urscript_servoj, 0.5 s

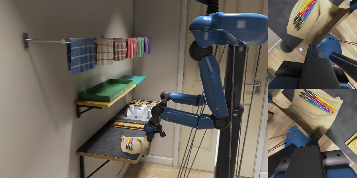R joints -16 -23 122 15 -78 -37, 341 -81 863, 27 35 -90, 80 -61 0, 2. L joints -3 -25 123 20 -82 -52, 337 126 862, 25 -35 -90, -82 -58 0, 1. Torso joints 738. Base. Camera 106 1441 1468, 24 -95 -22, -97 -25 2
servoj([-0.2778, -0.4079, 2.1249, 0.2682, -1.3529, -0.6518]) # right
rq_move(250) # right
servoj([-0.0551, -0.4348, 2.1413, 0.3499, -1.4227, -0.9003]) # left
rq_move(251) # left
set_torso([0.738])
set_base([0.000, 0.000, 0.0000])

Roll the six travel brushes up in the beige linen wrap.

servoj([-0.2927, -0.4061, 2.0187, 0.2577, -1.2803, -0.6793]) # right
rq_move(253) # right
servoj([-0.0924, -0.4342, 2.0380, 0.3221, -1.3429, -0.9135]) # left
rq_move(255) # left
